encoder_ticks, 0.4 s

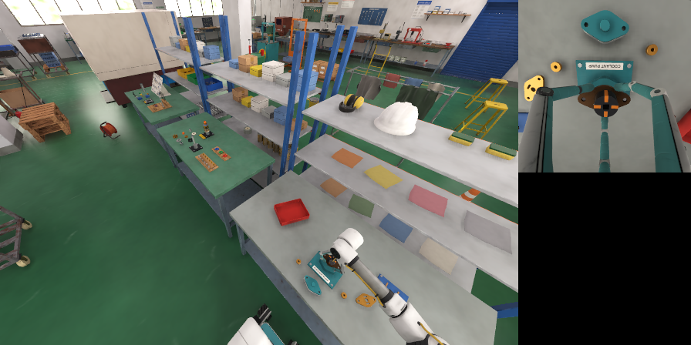R joints 73 23 -83 104 75 -94 22, 537 5 965, 0 0 -100, 54 84 0, 55, tips 0 -30 197, 25 14 198, -38 22 199. Torso joints 458. Base. Camera 38 52 1986, 50 50 -71, 71 -71 0
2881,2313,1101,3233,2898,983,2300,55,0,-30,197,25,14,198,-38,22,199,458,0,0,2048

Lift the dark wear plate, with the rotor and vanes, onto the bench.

2920,2299,1128,3236,2943,947,2238,40,-1,-18,194,3,13,192,-7,3,190,458,0,0,2048
